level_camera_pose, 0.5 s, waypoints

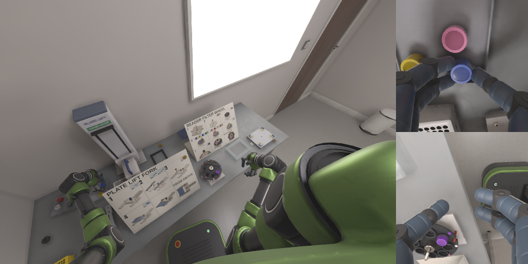R 291 762 345, -11 99 5, 36 9 -93, 30, tips 0 -24 146, 12 23 146, -12 23 146. L -604 853 281, 0 100 0, -27 0 96, 17, tips 0 18 145, 12 -16 147, -12 -15 147. Base. Camera 1678, 0 77 64, 100 0 0
R573691336489599505536509407030t500500500i500500500m500500500 L349713320500600500473500596017t500500500i500500500m500500500 B500500500

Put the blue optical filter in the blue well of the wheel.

Rm500499500 L350704321500600502480498598002t500493497i500506498m500506498
